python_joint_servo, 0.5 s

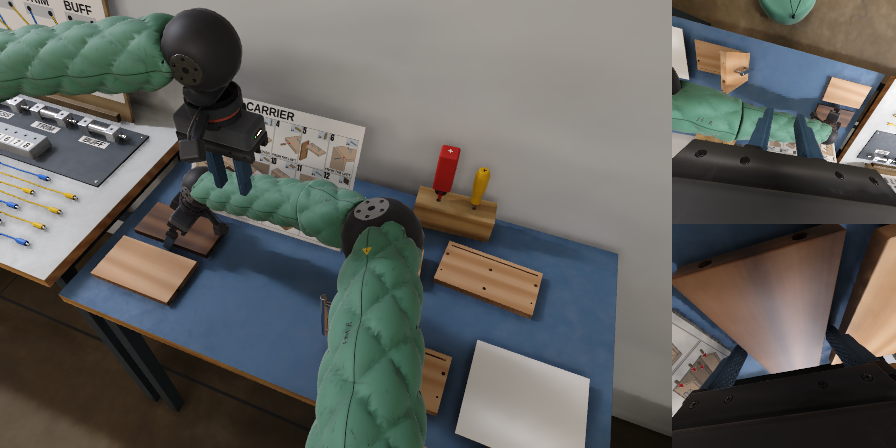R joints 80 -9 -113 65 101 -38 -21, 750 421 16, 0 50 -87, -100 1 0, 110. L joints 93 43 -75 126 101 -102 -96, 591 111 433, 1 0 -100, 0 100 0, 30. Torso joints 753. Base. Camera 181 -216 931, 60 24 -76, 37 -93 0
right.servo_j([1.405, -0.162, -1.969, 1.126, 1.762, -0.662, -0.363])
right.gripper.move(0.110)
left.servo_j([1.621, 0.750, -1.311, 2.192, 1.758, -1.789, -1.679])
left.gripper.move(0.030)
torso.move(0.753)
base.move(0.000, 0.000, 0.000)

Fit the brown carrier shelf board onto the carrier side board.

right.servo_j([1.403, -0.159, -1.965, 1.127, 1.761, -0.659, -0.367])
right.gripper.move(0.090)
